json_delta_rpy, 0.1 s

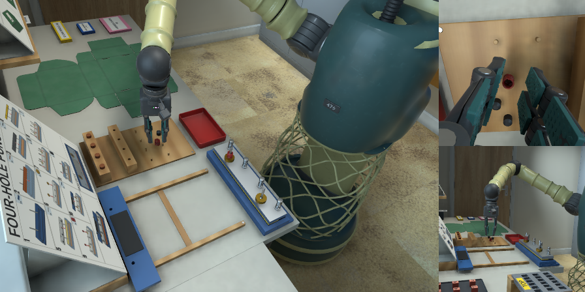R 698 -289 72, 0 0 -100, 82 -57 0, 27. Base. Camera 1132 301 756, -55 -45 -70, -70 71 11

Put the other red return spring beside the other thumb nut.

{"arm": {"position": {"x": -0.3, "y": 0.2, "z": -10.4}}}
